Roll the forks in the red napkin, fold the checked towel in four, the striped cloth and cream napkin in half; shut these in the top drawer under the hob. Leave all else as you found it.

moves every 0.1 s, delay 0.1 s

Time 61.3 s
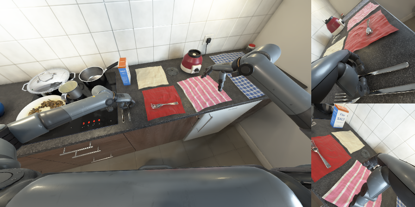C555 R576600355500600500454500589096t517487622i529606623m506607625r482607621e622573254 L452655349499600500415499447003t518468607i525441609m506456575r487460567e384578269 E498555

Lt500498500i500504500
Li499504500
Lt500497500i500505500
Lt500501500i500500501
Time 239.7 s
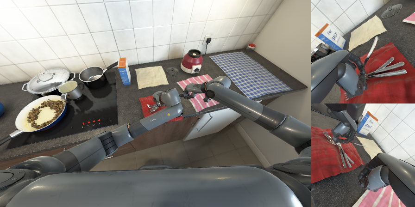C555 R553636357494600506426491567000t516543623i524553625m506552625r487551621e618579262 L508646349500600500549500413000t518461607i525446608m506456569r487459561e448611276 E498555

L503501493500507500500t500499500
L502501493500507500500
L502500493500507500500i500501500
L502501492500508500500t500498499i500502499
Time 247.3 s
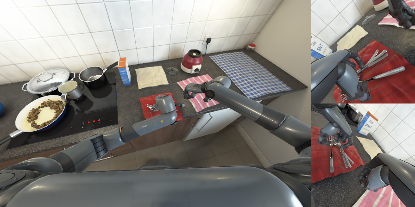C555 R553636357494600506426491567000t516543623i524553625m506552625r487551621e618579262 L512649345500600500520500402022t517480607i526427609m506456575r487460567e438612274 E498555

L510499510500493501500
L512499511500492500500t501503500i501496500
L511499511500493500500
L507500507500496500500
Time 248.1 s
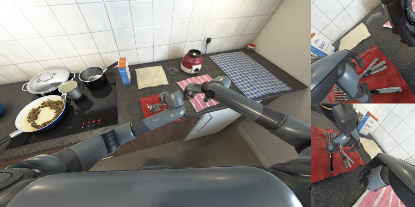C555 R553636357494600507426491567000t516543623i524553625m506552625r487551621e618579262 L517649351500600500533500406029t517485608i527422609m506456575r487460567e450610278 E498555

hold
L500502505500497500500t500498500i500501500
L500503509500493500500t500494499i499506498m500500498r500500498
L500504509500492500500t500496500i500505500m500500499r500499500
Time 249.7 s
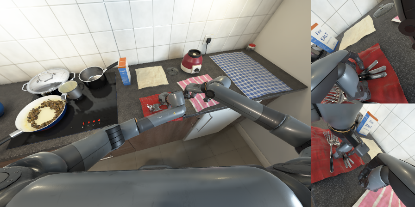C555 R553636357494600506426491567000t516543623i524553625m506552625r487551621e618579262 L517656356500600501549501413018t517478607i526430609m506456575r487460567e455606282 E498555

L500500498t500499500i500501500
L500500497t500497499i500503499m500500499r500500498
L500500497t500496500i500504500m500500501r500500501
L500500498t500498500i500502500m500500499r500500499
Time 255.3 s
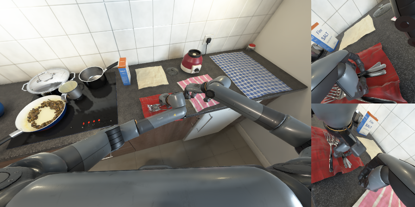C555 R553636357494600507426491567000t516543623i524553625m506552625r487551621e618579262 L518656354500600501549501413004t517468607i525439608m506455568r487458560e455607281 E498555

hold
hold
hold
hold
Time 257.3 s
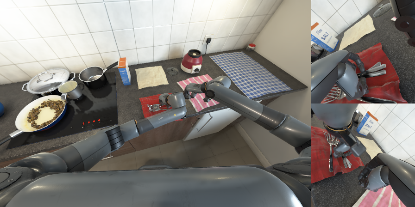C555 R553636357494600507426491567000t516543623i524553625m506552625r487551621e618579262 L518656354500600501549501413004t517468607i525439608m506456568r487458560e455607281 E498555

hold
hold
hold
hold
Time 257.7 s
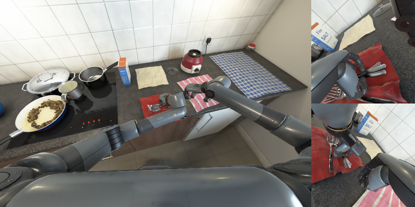C555 R553636357494600507426491567000t516543623i524553625m506552625r487551621e618579262 L518656354500600501549501413004t517468607i525439608m506456568r487458560e455607281 E498555

hold
hold
hold
hold
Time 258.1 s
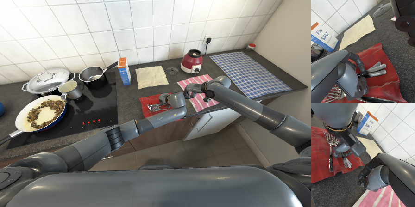C555 R553636357494600507426491567000t516543623i524553625m506552625r487551621e618579262 L518656354500600501549501413004t517468607i525439608m506456568r487458560e455607281 E498555

hold
hold
hold
hold
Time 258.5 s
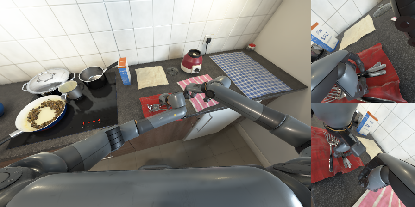C555 R553636357494600507426491567000t516543623i524553625m506552625r487551621e618579262 L518656354500600501549501413004t517468607i525439608m506456568r487458560e455607281 E498555

hold
hold
hold
hold
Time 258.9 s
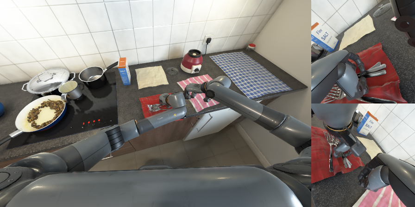C555 R553636357494600507426491567000t516543623i524553625m506552625r487551621e618579262 L518656354500600501549501413004t517468607i525439608m506456568r487458560e455607281 E498555

hold
hold
hold
hold
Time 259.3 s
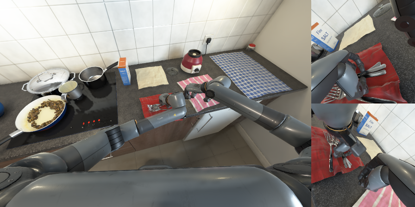C555 R553636357494600507426491567000t516543623i524553625m506552625r487551621e618579262 L518656354500600501549501413004t517468607i525439608m506456568r487458560e455607281 E498555

hold
hold
hold
hold
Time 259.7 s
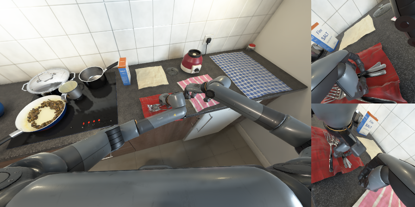C555 R553636357494600507426491567000t516543623i524553625m506552625r487551621e618579262 L518656354500600501549501413004t517468607i525439608m506456568r487458560e455607281 E498555

hold
hold
hold
hold
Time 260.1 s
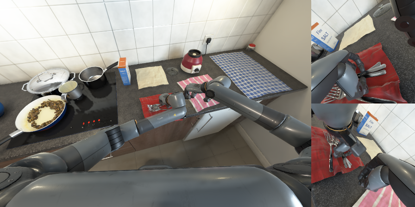C555 R553636357494600507426491567000t516543623i524553625m506552625r487551621e618579262 L518656354500600501549501413004t517468607i525439608m506456568r487458560e455607281 E498555

hold
hold
hold
hold
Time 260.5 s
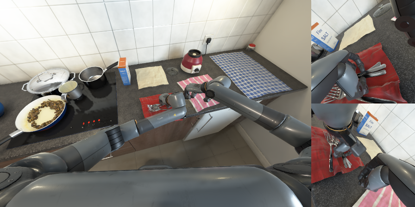C555 R553636357494600507426491567000t516543623i524553625m506552625r487551621e618579262 L518656354500600501549501413004t517468607i525439608m506456568r487458560e455607281 E498555

hold
hold
hold
hold
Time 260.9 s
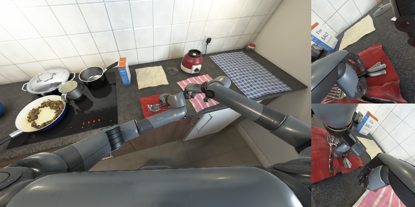C555 R553636357494600507426491567000t516543623i524553625m506552625r487551621e618579262 L518656354500600501549501413004t517468607i525439608m506456568r487458560e455607281 E498555

hold
hold
hold
hold
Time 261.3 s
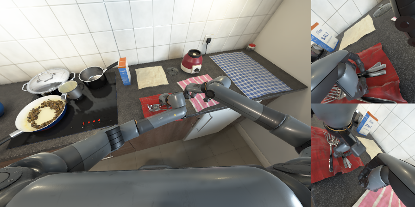C555 R553636357494600507426491567000t516543623i524553625m506552625r487551621e618579262 L518656354500600501549501413004t517468607i525439608m506456568r487458560e455607281 E498555

hold
hold
hold
hold
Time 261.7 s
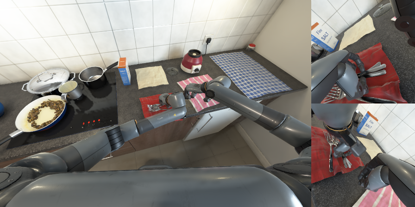C555 R553636357494600507426491567000t516543623i524553625m506552625r487551621e618579262 L518656354500600501549501413004t517468607i525439608m506456568r487458560e455607281 E498555

hold
hold
hold
hold
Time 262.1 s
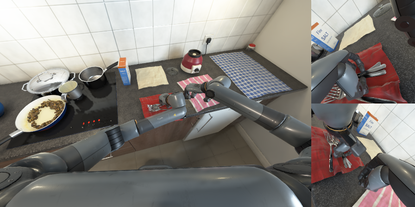C555 R553636357494600507426491567000t516543623i524553625m506552625r487551621e618579262 L518656354500600501549501413004t517468607i525439608m506456568r487458560e455607281 E498555

hold
hold
hold
hold
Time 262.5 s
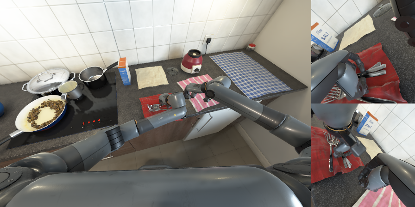C555 R553636357494600507426491567000t516543623i524553625m506552625r487551621e618579262 L518656354500600501549501413004t517468607i525439608m506456568r487458560e455607281 E498555

hold
hold
hold
hold
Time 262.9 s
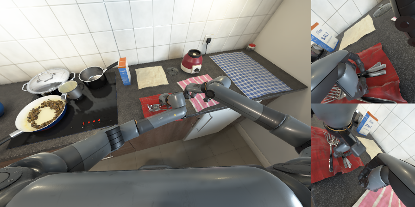C555 R553636357494600507426491567000t516543623i524553625m506552625r487551621e618579262 L518656354500600501549501413004t517468607i525439608m506456568r487458560e455607281 E498555

hold
hold
hold
hold
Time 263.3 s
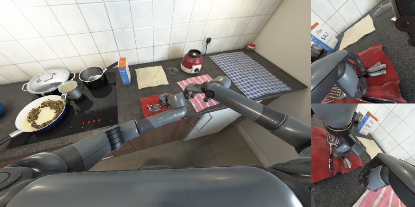C555 R553636357494600507426491567000t516543623i524553625m506552625r487551621e618579262 L518656354500600501549501413004t517468607i525439608m506456568r487458560e455607281 E498555

hold
hold
hold
hold
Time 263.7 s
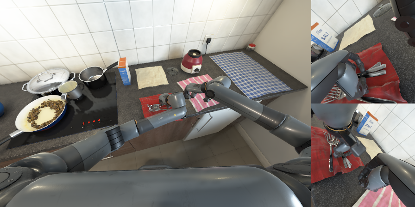C555 R553636357494600507426491567000t516543623i524553625m506552625r487551621e618579262 L518656354500600501549501413004t517468607i525439608m506456568r487458560e455607281 E498555

hold
hold
hold
hold
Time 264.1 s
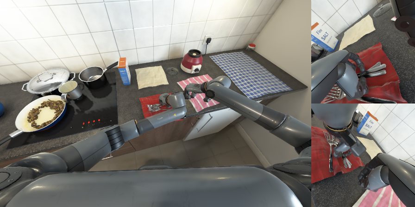C555 R553636357494600507426491567000t516543623i524553625m506552625r487551621e618579262 L518656354500600501549501413004t517468607i525439608m506456568r487458560e455607281 E498555

hold
hold
hold
L500500500
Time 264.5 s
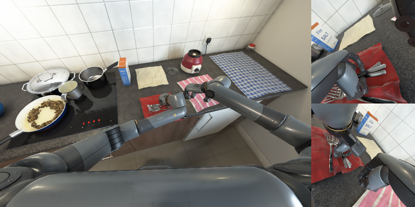C555 R553636357494600507426491567000t516543623i524553625m506552625r487551621e618579262 L518656354500600501549501413004t517468607i525439608m506456568r487458560e455607281 E498555

L500498500
L500495500
L500494500i500503499
L500494500i500503499
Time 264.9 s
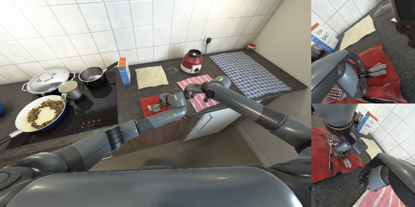C555 R553636357494600506426491567000t516543623i524553625m506552625r487551621e618579262 L518654354500600500549500413003t517468607i525440608m506456568r487458560e455607281 E498555

L500495500
L500496499t501497499
L500497498500503500500
L501499496500506500500i500503499
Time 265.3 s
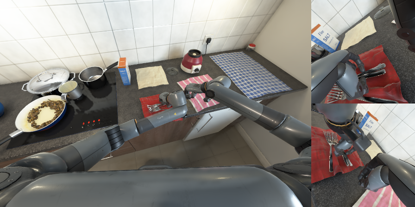C555 R553636357494600506426491567000t516543623i524553625m506552625r487551621e618579262 L518652354500600500548500412003t517468607i525440608m506456568r487458560e454607281 E498555

L501499494500507500500
L502499492500507500500
L502499491500507500500t501496499
L502499492500507500500
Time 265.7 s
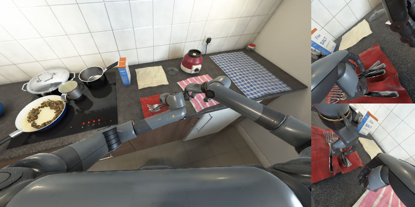C555 R553636357494600506426491567000t516543623i524553625m506552625r487551621e618579262 L518652350500600501538501407003t517468607i525440609m506456568r487458560e450608280 E498555

L501500493500506500500
L500501493499506500500i500504499
L501501493499506500500
L501501494500506500500i500504498
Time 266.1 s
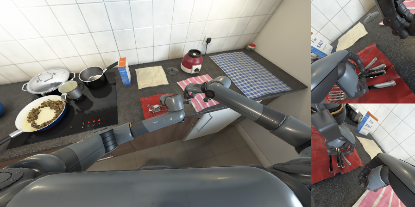C555 R553636357494600506426491567000t516543623i524553625m506552625r487551621e618579262 L519652348500600500530500405003t517467607i525440609m506456568r487458560e448609279 E498555

L500501494500506500500
L500501495500506500500
L500501497
L499500499
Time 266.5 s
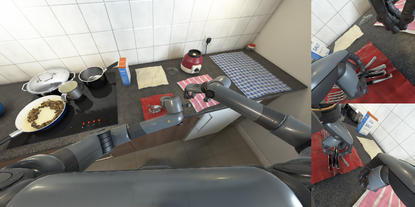C555 R553636357494600506426491567000t516543623i524553625m506552625r487551621e618579262 L519653346500600500521500402003t517467607i525440609m506456568r487458560e445610278 E498555

hold
hold
hold
hold
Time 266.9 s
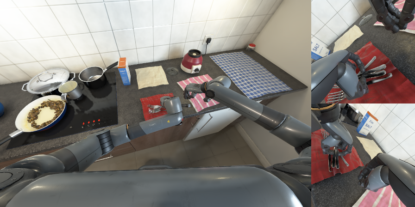C555 R553636357494600506426491567000t516543623i524553625m506552625r487551621e618579262 L519653345500600500521500402003t517467607i525440609m506456568r487458560e444610278 E498555

hold
hold
hold
hold
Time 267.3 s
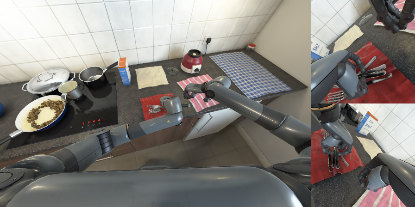C555 R553636357494600506426491567000t516543623i524553625m506552625r487551621e618579262 L519653345500600500522500402003t517467607i525440609m506456568r487458560e444610278 E498555

hold
hold
hold
hold
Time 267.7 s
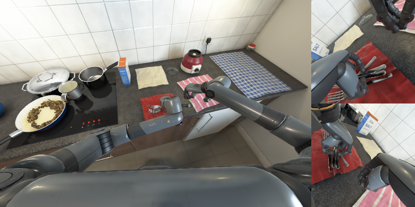C555 R553636357494600506426491567000t516543623i524553625m506552625r487551621e618579262 L519653345500600500522500402003t517467607i525440609m506456568r487458560e444610278 E498555

hold
hold
hold
hold
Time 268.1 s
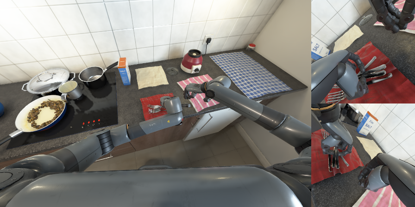C555 R553636357494600506426491567000t516543623i524553625m506552625r487551621e618579262 L519653345500600500522500402003t517467607i525440609m506456568r487458560e444610278 E498555

hold
hold
hold
hold
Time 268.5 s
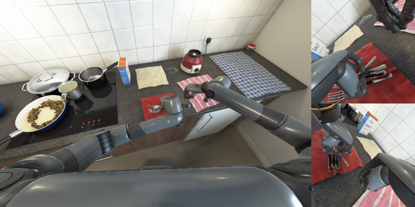C555 R553636357494600506426491567000t516543623i524553625m506552625r487551621e618579262 L519653345500600500522500402003t517467607i525440609m506456568r487458560e444610278 E498555

hold
hold
hold
hold
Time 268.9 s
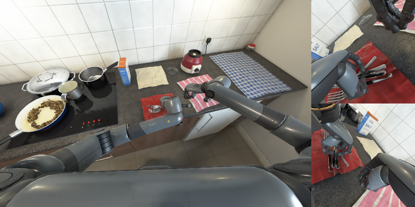C555 R553636357494600506426491567000t516543623i524553625m506552625r487551621e618579262 L519653345500600500522500402003t517467607i525440609m506456568r487458560e444610278 E498555

hold
hold
hold
L500501500m500500501r500500501
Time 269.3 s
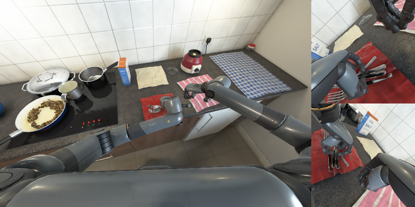C555 R553636357494600506426491567000t516543623i524553625m506552625r487551621e618579262 L519653345500600500522500402003t517467607i525440609m506456568r487458560e444610278 E498555

L500502500t501497499i500503499
Lt500499500i500501500
Lt500501500i500499500m500500499r500500499
Lt500502500i500498500m500500499r500500499
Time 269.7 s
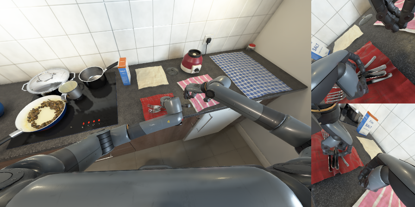C555 R553636357494600506426491567000t516543623i524553625m506552625r487551621e618579262 L519653346500600500522500402003t516468608i525440609m506456568r487458561e444610278 E498555

Lt500503500i500497500
Lt500503500i500497500
Lt500505501i500495500m500500502r500500502
Lt500504500m500500504r500501504
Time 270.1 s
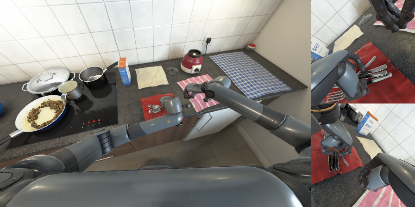C555 R553636357494600506426491567000t516543623i524553625m506552625r487551621e618579262 L519653346500600500522500402007t516471608i525437609m506456568r487458560e444610278 E498555

Li500497500m500500505r500501505
Lt501501500m500500505r500501504
Lt501501500
hold
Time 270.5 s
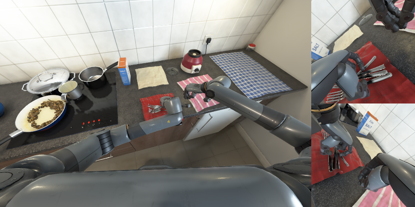C555 R553636357494600506426491567000t516543623i524553625m506552625r487551621e618579262 L519653346500600500522500402012t517474608i526433609m506457574r487460565e444610278 E498555

Lr500500501
hold
hold
L500494500t500502500i500498500
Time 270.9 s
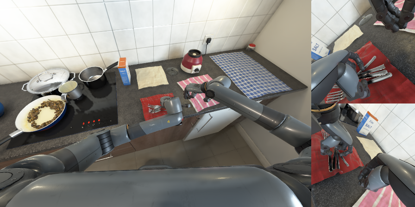C555 R553636357494600506426491567000t516543623i524553625m506552625r487551621e618579262 L519653346500600500522500402013t517474608i526433609m506457574r487460566e444610278 E498555

L500489500t500503500i500497500e498497504
L500488500
L499491500t500502500i500498500
L499493499t500504500i500496500
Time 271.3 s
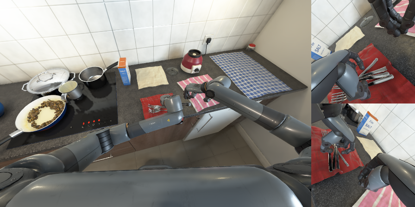C555 R553636357494600507426491567000t516543623i524553625m506552625r487551621e618579262 L519649346500600500522500402017t517477608i526430609m506457574r487460567e444610279 E498555

L497494499500499500500t500503500i500498500
L494495499t500505500i500495500
L491496499500499500500t500502500i500498500
L487496499500499500500t500505501i500494500
